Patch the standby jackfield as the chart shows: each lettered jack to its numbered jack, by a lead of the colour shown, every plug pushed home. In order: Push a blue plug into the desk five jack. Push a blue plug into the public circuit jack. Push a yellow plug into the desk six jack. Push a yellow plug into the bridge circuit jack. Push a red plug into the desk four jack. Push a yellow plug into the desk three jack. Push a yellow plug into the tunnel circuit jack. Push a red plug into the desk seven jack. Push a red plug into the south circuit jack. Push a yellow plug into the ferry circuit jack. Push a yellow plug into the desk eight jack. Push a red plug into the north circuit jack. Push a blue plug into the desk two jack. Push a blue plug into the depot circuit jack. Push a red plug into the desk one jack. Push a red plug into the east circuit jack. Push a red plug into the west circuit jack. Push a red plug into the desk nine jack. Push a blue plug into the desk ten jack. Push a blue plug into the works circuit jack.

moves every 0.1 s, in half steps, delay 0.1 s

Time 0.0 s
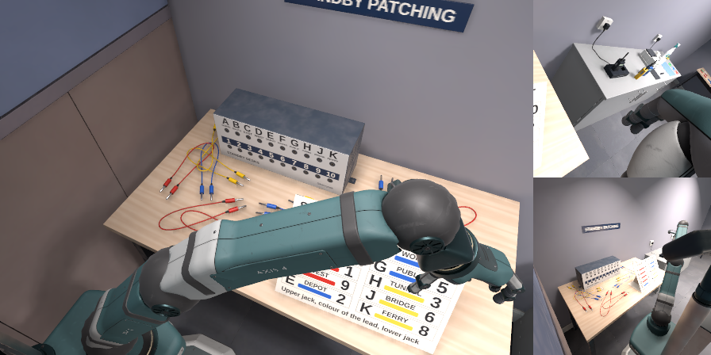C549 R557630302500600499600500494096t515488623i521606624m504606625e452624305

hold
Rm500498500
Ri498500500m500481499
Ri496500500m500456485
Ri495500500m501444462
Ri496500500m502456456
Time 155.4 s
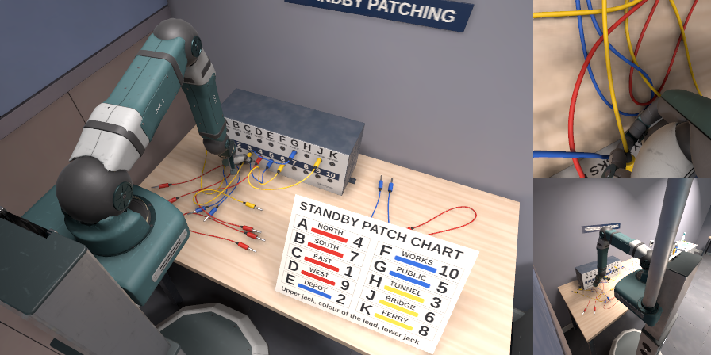C549 R467729464573557538432564535000t521540605i520550604m507545563e442592420

R500490506500500500500t496480501i497524503m500499509
R499492507t498486502i497523503
R486488494499498501500t499494500i499508500m500500505
R470470484500494500500i500501500
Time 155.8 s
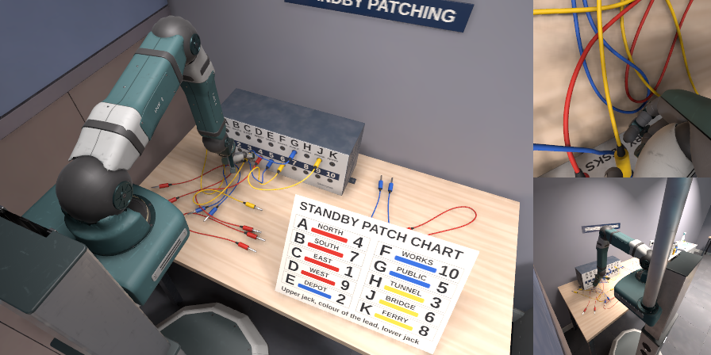C549 R466727465573557538432564535023t517521607i517574607m507544572e442590420

R452456463499490499500i500497500
R439446445496486499500
R437430439489476494500
R441420446480466491500
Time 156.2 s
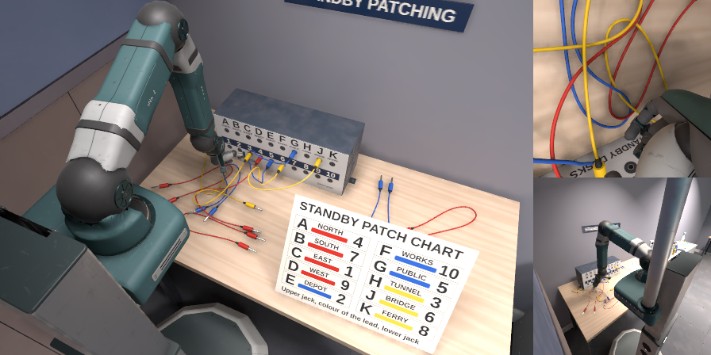C549 R457719457570557542430565529025t516519606i516575607m507544575e437580418

R453428459480468491500
R469446474484474493500
R486470489490486496500
R497490497
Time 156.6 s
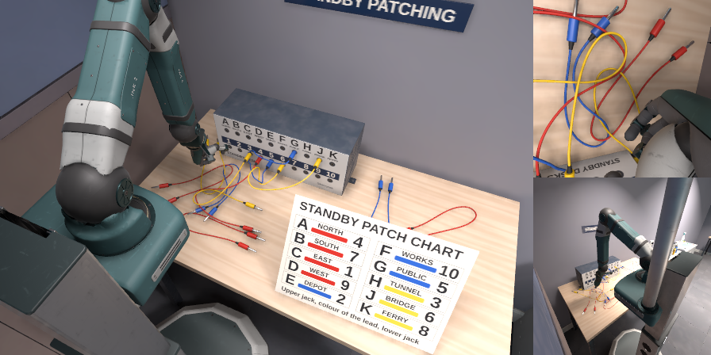C549 R446704449563559550430571505025t516519606i516575607m507544575e429564410

hold
R500500500500500500500
R501502501t500504500i500495500
R511512511501506501500
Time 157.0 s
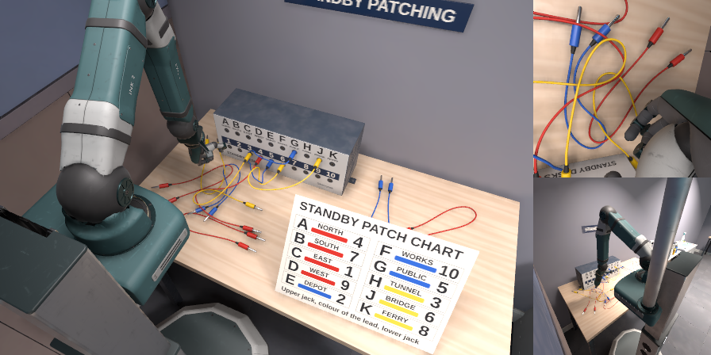C549 R445703448563559551430571502025t516519606i516575607m507544575e429562409

R521524524501514504500
R534540540504524507500i500496500
R545554551508530509500
R552562555510532510500t500503500i500498500
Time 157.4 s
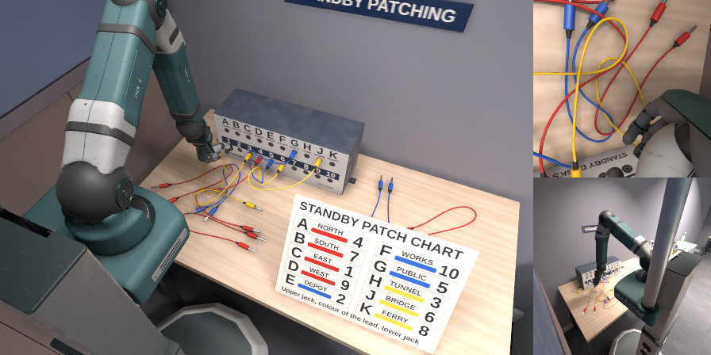C549 R451709454566561544428568513018t516523606i517569608m507544575e432568413

R551560554507530510500t500499500
R538546544506524509500t501502499i501496499m500500498
R525532531506518506500t501502500i500499500m499500500
R511516514t501503499i501497499m500500499
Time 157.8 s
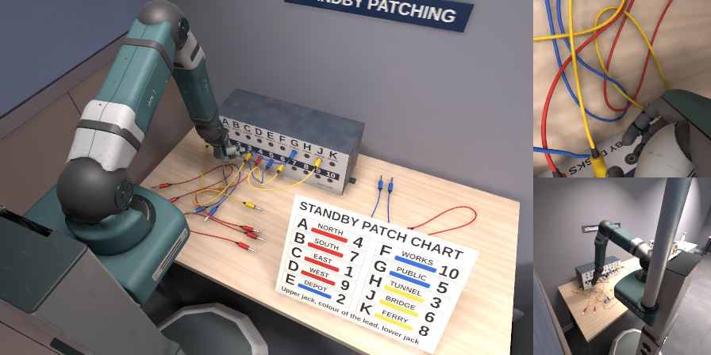C549 R461721464570563533429563531016t517524606i518566607m507544574e438582418

Rt500501501i499502501m500500501
hold
R500500500
R501502501i500499500
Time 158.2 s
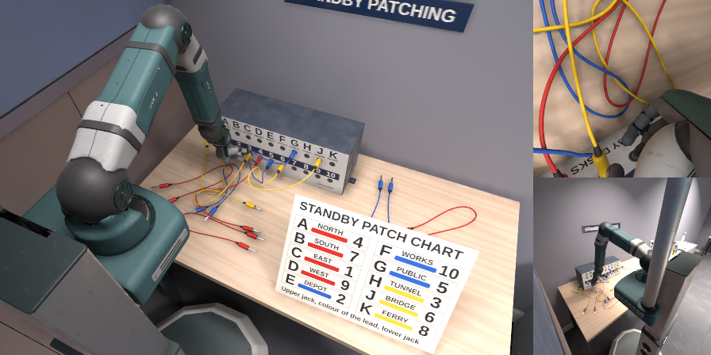C549 R462722465570564532429562533014t517526607i517567608m506544574e439584419

R507506501500502500500t500503499i500496499m500500499
R514512503t500501500i500499500m500499500
R516518504500504500500t500504499i500497499m500500499
R516518504t500501500i500501500m500500501
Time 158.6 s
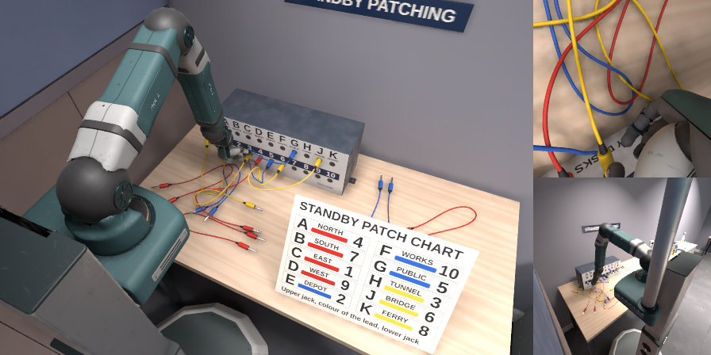C549 R464724466571564531429562534012t517528606i517565608m506543574e440586419

R516518504500502500500
R516516504500502500500t500499500i500501500
R510510501500502500500
hold
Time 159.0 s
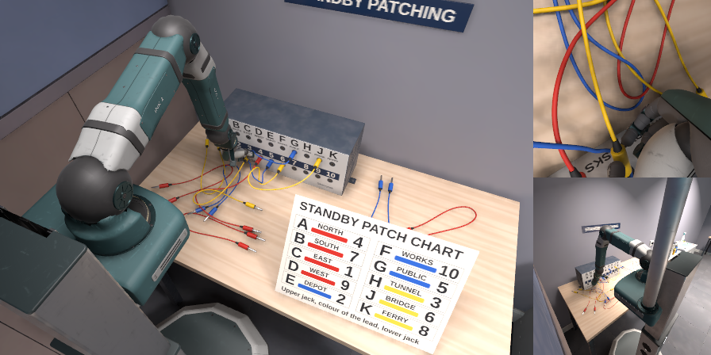C549 R467728467571564529430562536011t517529606i518566608m506544575e442590420

hold
Rt500505500i500495500
hold
hold
Rt500498500i500495500
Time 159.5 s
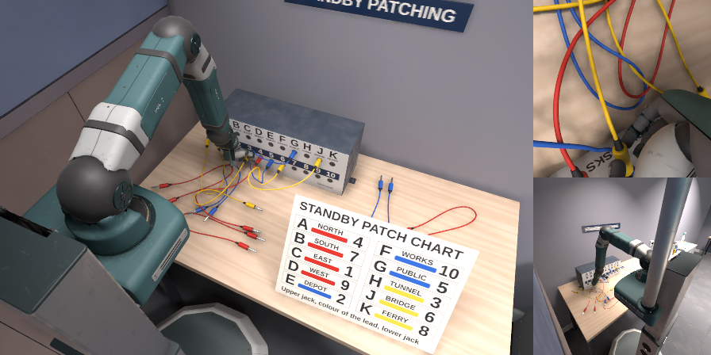C549 R467728467571564529430562536006t517531606i518562608m506544575e442591420

Ri500495500
hold
Ri500497500
Rt501508497i501493496m500500498
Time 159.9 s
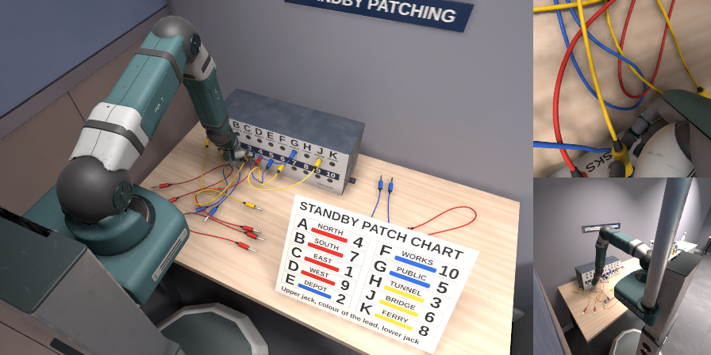C549 R467728467571564529430562536007t517529606i518558608m506544575e442591420

Rt502517493i503486491m500500497
Rt503522488i504481486
Rm500500497
Rt503522487i505479485m500500497
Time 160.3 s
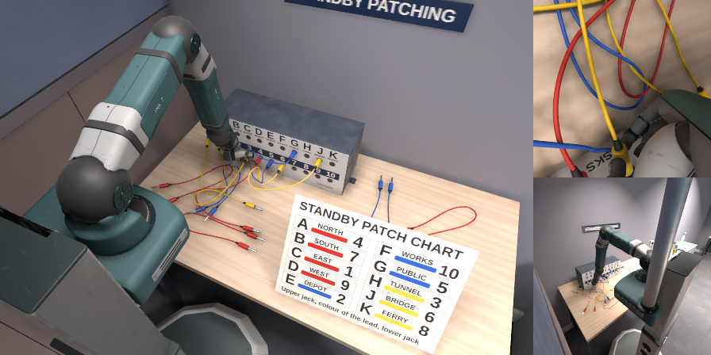C549 R467728467571564529430562536003t518532606i519557608m507544572e442591420

Ri504479485m500500497
Rt502521487m500500497
Rm500500497
R501500499
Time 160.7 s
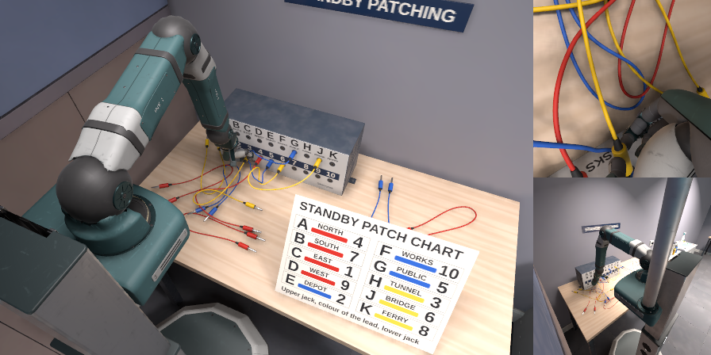C549 R467728467571564529430562536002t518533606i519557609m507544568e442590420

R496500490i505478484m500500497
R490500479t502519488i504479485m500500497
R486500472t502515491i504482488
R483500466t503517489i504481485m500501498
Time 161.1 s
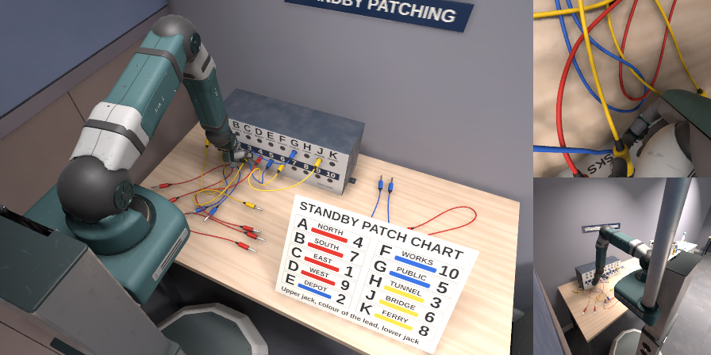C549 R467728465571564529430562536002t516534607i518557609m507544565e442590420

R485498467t504519488i505479484m500501498
R487498473501500501500t503519488
R487498476t502515491i504483488m500501498
R487500476t501510494i503487491m500501498
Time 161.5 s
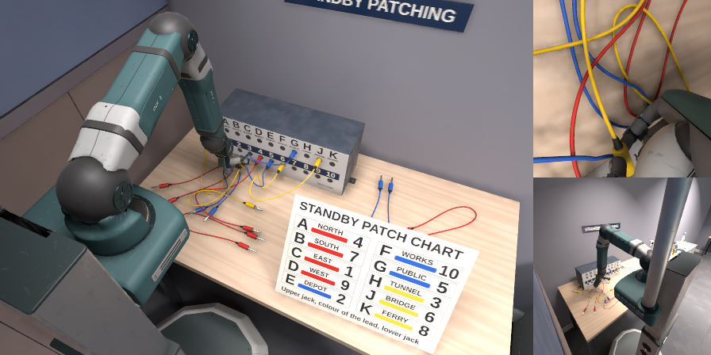C549 R463728458571564529430561536002t518534606i518557609m507545563e441588419

R493500484t501508496i503489493m500501499
hold
Ri502488493m500500501
hold
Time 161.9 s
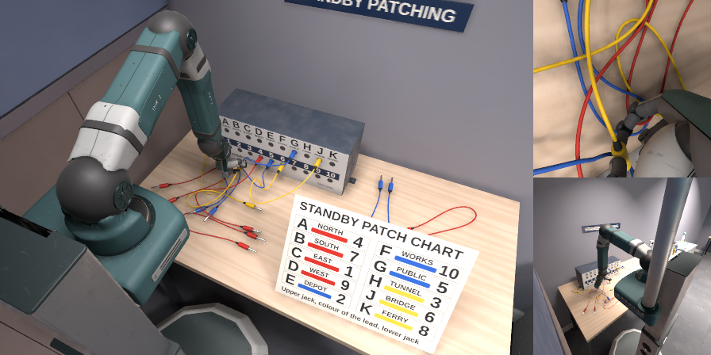C549 R462728456571564529430561536002t517534606i525556608m507546561e441588419

Rt502509495i495489493m500499501
hold
hold
R490500484t503508496
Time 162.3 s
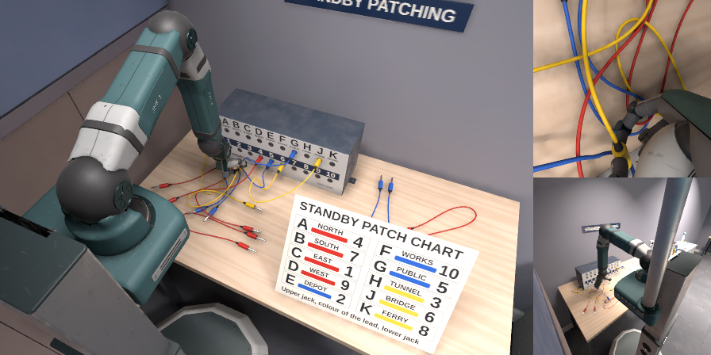C549 R462728456571564529430561536001t516534606i524556609m507545562e441588419

R480500466501500501500t504507497i497489493
R472498455t504506497
R469498452501500501500i498490493
R465500456501500504500
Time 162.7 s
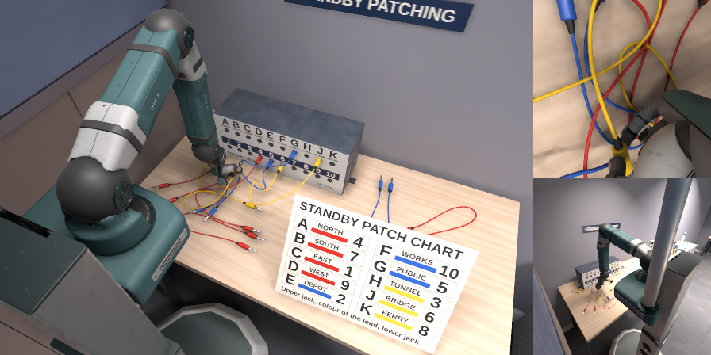C549 R457727449570564530429561536003t519533607i519557609m507545562e440587419

R461498463501500504500t500507496i501490494
R458494477501500504500
R458494489503500506500
R472496497
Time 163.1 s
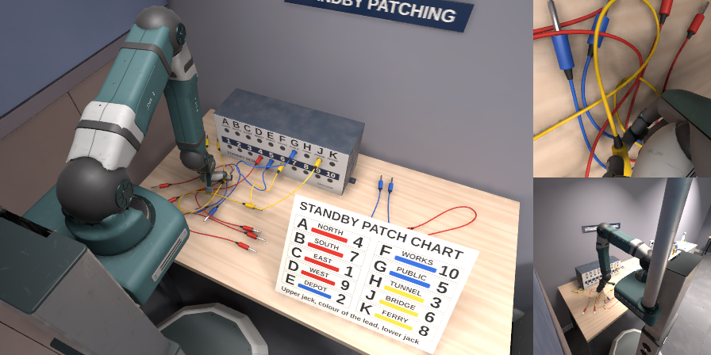C549 R449727442569566531428558537003t520533607i518557608m507545562e436585420

hold
hold
Rt499508496i502490494
Ri502489494
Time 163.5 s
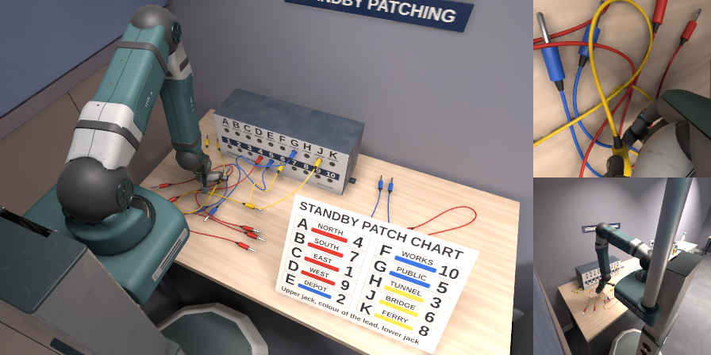C549 R447726442568566531427557538003t520533607i518557608m507545562e433585420

Rt499509495
hold
Ri502489493
Rt499510495i502488493
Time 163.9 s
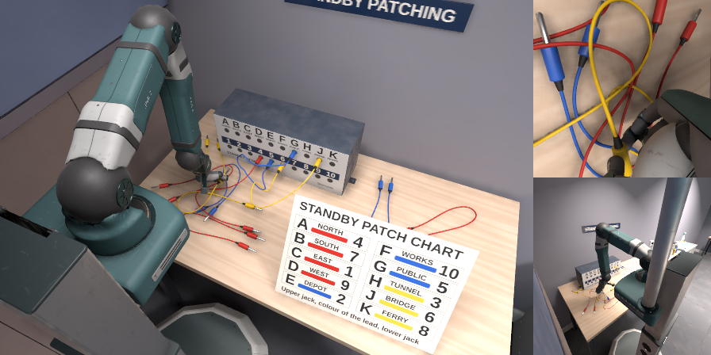C549 R447726442568566531427557538003t520533607i518557608m507545562e433585420

R500500506497498500500
R506500523493496499500i503488492
R511500540487494499500t500511494i503487492
R515502550484492499500
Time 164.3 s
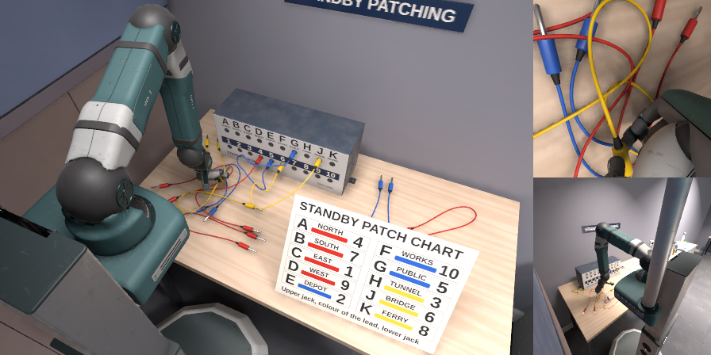C549 R447727445567567530426558534003t519533607i518557608m507545562e433585420

R518502552486490497500t500512493i503486491
R524502550490494499500t500513493i503485491
R530502544493496499500
R534502540
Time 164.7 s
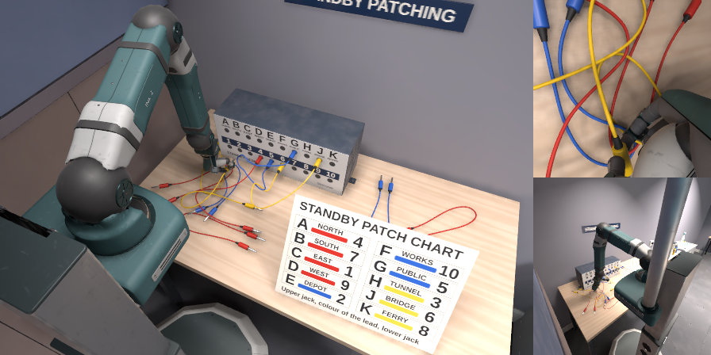C549 R452727456567569528426562525003t519533606i519557608m507545562e434585420

R530502530499500499500
R515502516
hold
hold
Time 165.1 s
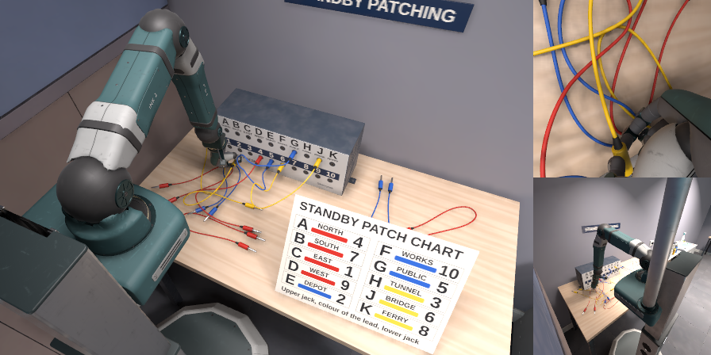C549 R457728461567569527426563523003t519533606i519557608m507545562e437587420

R514498497501502499500
R530498496504504499500
R534500494504506499500
R531500494503506500500
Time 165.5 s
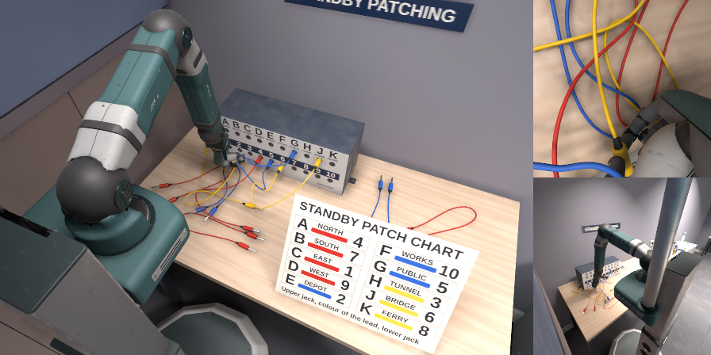C549 R461727460568568527427563526003t519533606i519557608m507545562e439587420

R521500496501504499500t500515492
hold
hold
hold
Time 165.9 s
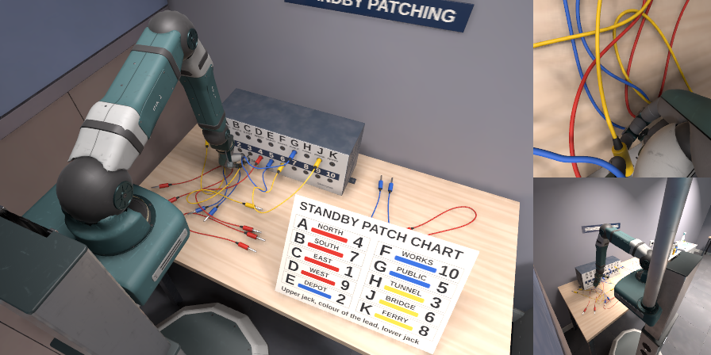C549 R464728460569567526428563528003t518534606i519557609m507545562e441588419

R503500506
R506500511
R507500513
R506500511
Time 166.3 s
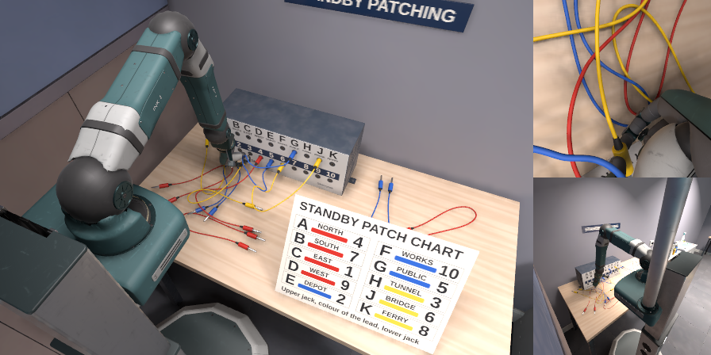C549 R465728461569567526428564528003t518534606i519557609m507545562e441588419

hold
hold
hold
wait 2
R504500510501500499500t502520488i504479486
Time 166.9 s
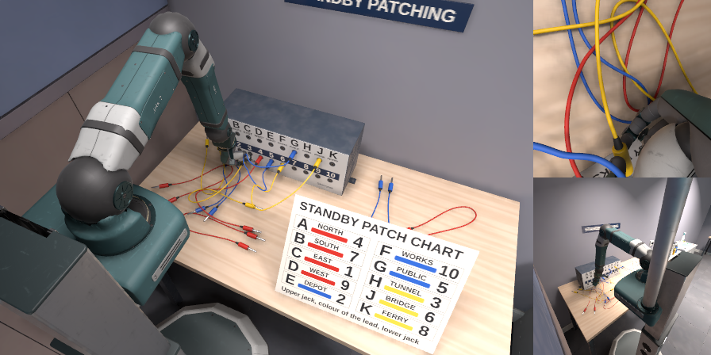C549 R465728462570567526428564528003t518534606i519557609m507545562e442588419

R510500518506498497500t502522486i504478484
R511498520507496496500
R510498521509496494500
R510498521511496494500
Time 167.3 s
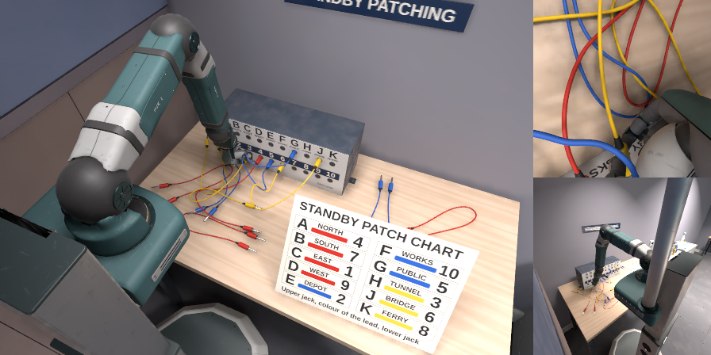C549 R467728465570565528429564529002t518534606i519557609m507545562e442589419

R514496526511498494500
R517496531509498494500
R517496534507498496500
R513496527
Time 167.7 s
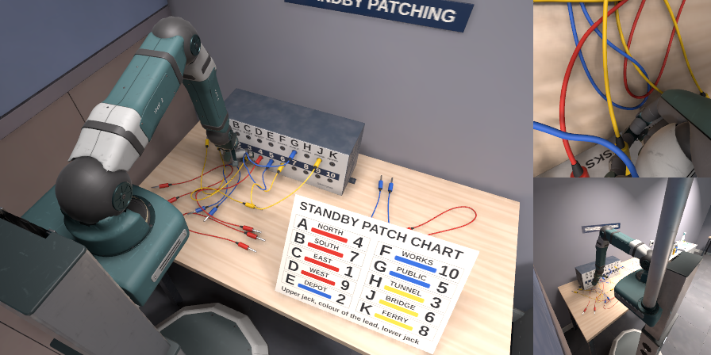C549 R468728468572561533430565531002t519534606i519557609m507545562e442591420

hold
R511494523
hold
R510494521t501521488
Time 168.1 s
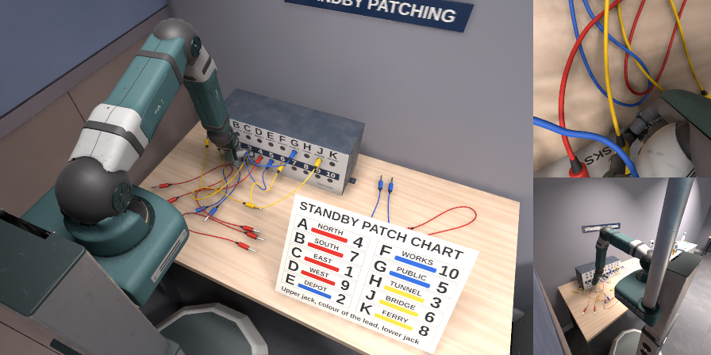C549 R468728468572560534431565531002t520534605i519557608m507545562e443592420

R507494516t500514493i503485490m500499503
R504494510t498502499i500500497m500499506
R501494504t497492501i498510499m500499510
R500496500i499512499m500500509
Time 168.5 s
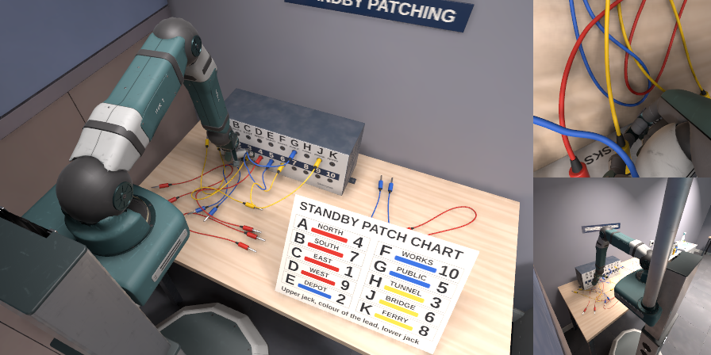C549 R468728468572560535431565532002t520534605i518559608m507544566e443591420

R497500497500500500500t497489503i498511500
R496498496t499495501i499505500
R484486493500498500500t500498500i500501500
R468474487500494500500i500499500
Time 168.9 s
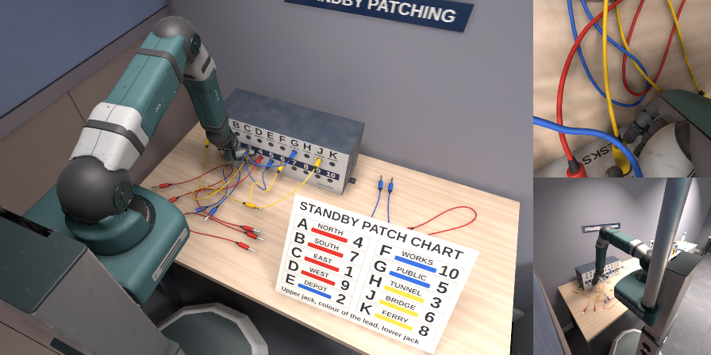C549 R468727468572560536431565532018t517524607i517570607m507544574e442591420

R444470469500490500500
R427474449500488500500i500499500
R431484425507498504500
R448492408517512509500
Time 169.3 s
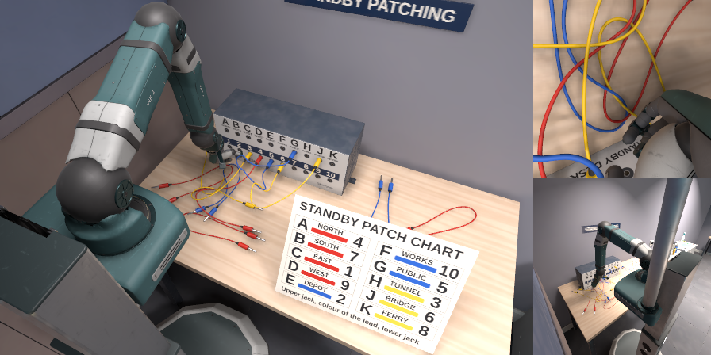C549 R455721460569560541428564528017t517525606i517569607m507544574e436583419

R488500405525532514500
R526508410531548517500
R544512414534554520500
R547512414537556520500
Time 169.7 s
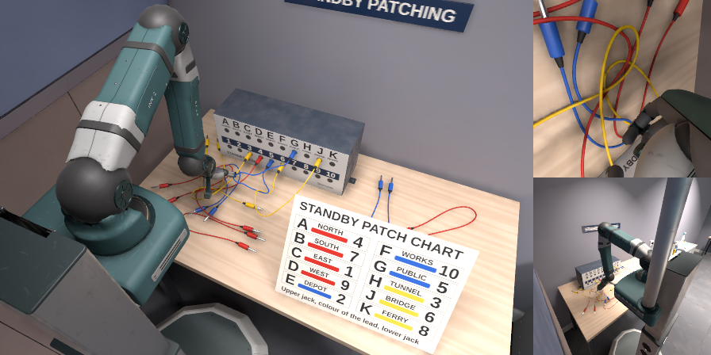C549 R454721440573560534434548557017t517525606i517569607m507544574e438585419

R546510415538556521500
R546512415540556520500
R546512415540554517500
R544512420538550516500
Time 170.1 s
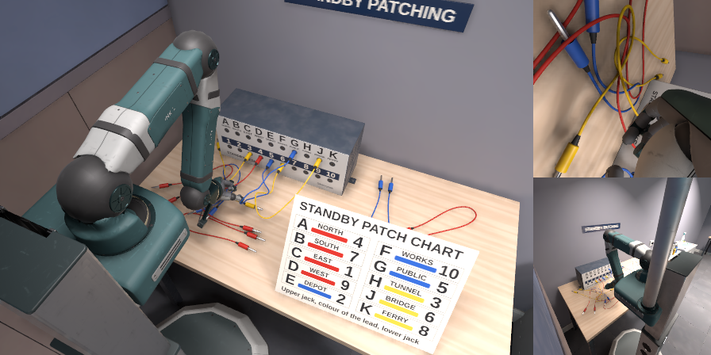C549 R463724421574564521459519589017t517525606i517569607m507544574e451598418

R534508435531540511500
R524506453523528509500
R514504475513516504500
R506504486
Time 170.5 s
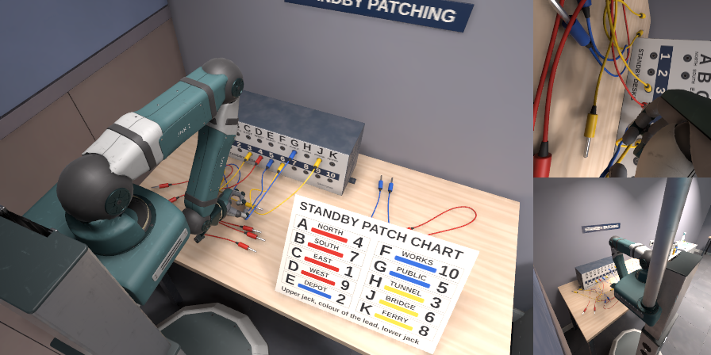C549 R469725410573567515482497598013t515528605i517569607m507544574e463611413

Rt503495501
Rt504494501
hold
R503502494t505493502
R508502509t505492502
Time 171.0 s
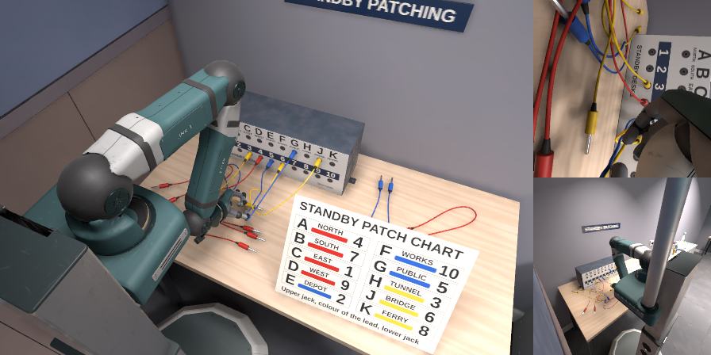C549 R469725410573567515483497598013t515528605i517569607m507544574e464612412

R515502524500500500500t505492502
R524498535
R527496541
R524492544500500500500t500499500
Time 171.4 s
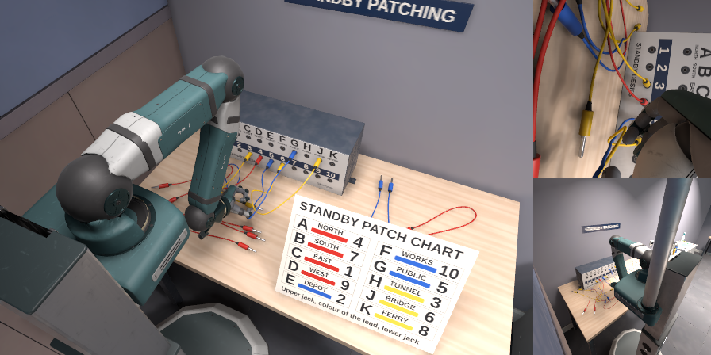C549 R472725415573567515483497598020t520521607i517569607m507544574e464609412

R522486543500498500500t498503499
R518474538t497504499
R515464533
R513458524
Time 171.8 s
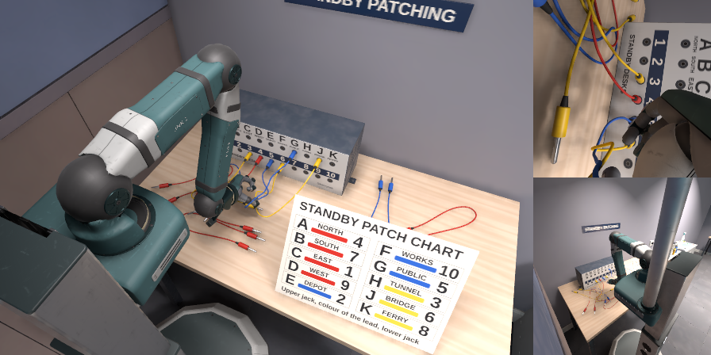C549 R477722423573567516482497598019t519523607i517569607m507544574e463601412

R510454518t499501500
R506452511500500500500
R503450506
R501448501
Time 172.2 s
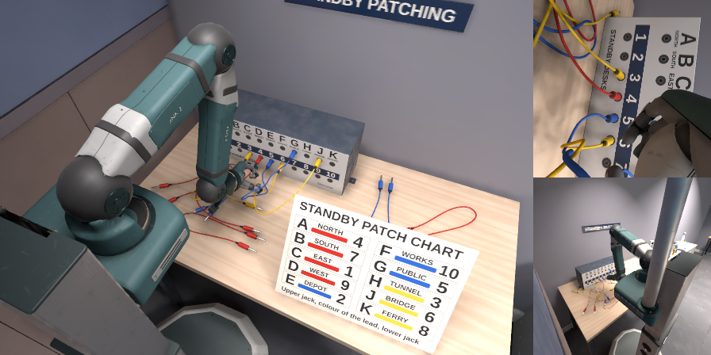C549 R479712428573567516481497598017t517525606i517569607m507544574e461589410

R500448500
R500452500
R501458499
R501476499
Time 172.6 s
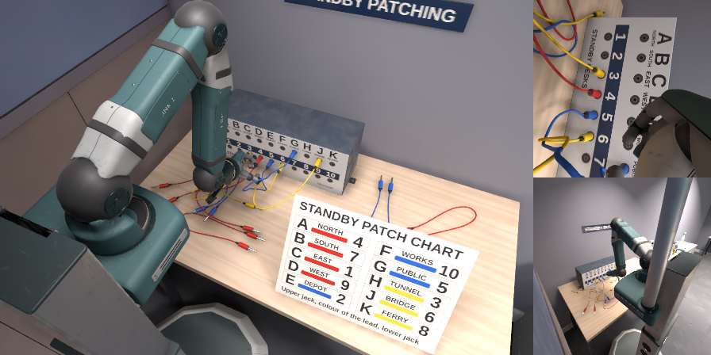C549 R479701428573567516481497598017t517525606i517569607m507544574e459577407

hold
R501500501
hold
hold
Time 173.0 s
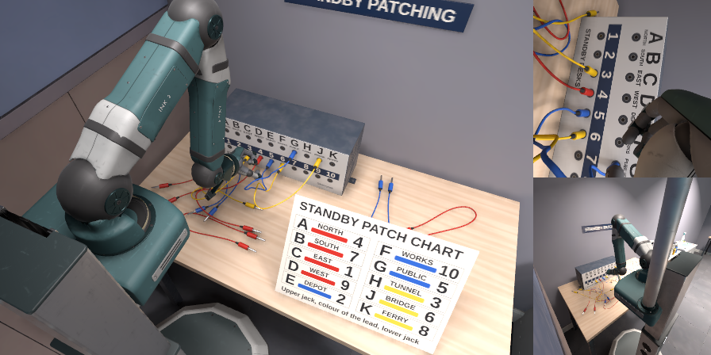C549 R479698428573567516481497598017t517525606i517569607m507544574e458574405

hold
hold
hold
hold
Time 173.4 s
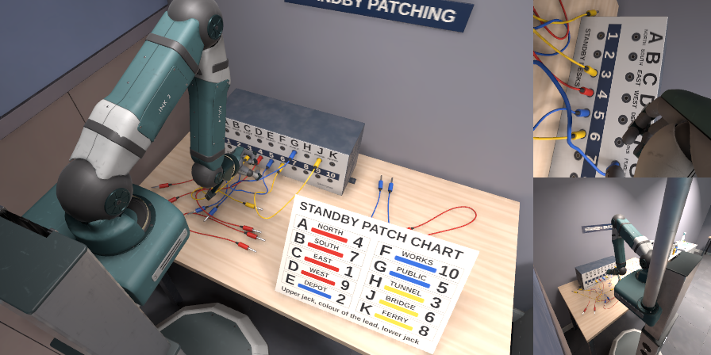C549 R479698428573567516481497598017t517525606i517569607m507544574e458574405

hold
hold
hold
hold
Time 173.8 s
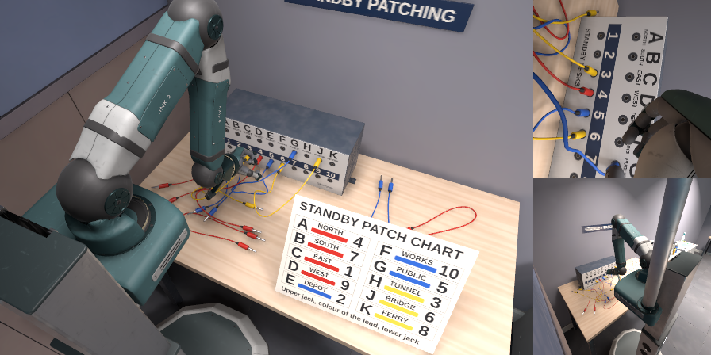C549 R479698428573567516481497598017t517525606i517569607m507544574e458574405

hold
hold
hold
hold
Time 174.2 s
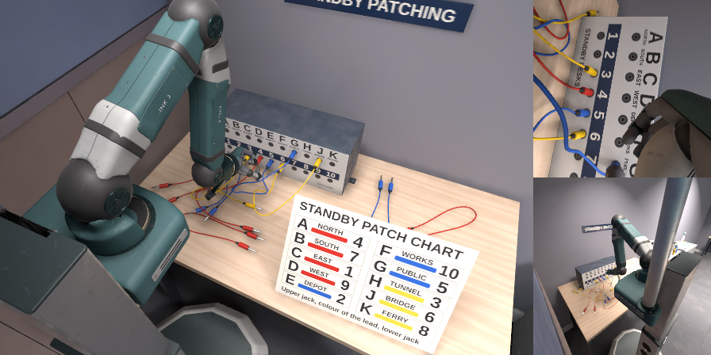C549 R479698428573567516481497598017t517525606i517569607m507544574e458574405

hold
hold
R479500504496500513500t500501500i500499500
R455500508491502528500t500503499i500497499m500500499
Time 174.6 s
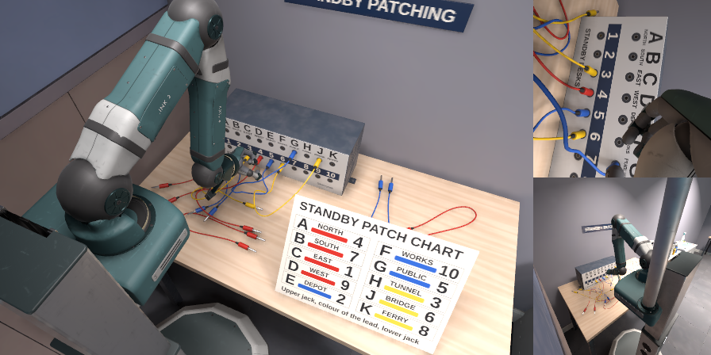C549 R479698428572568516482497598017t517525606i517569607m507544574e458574405

R432500511486504540500t500501500i500499500m499500500
R417502515479506547500
R407504517473510549500m500500501
R405510515473512547500
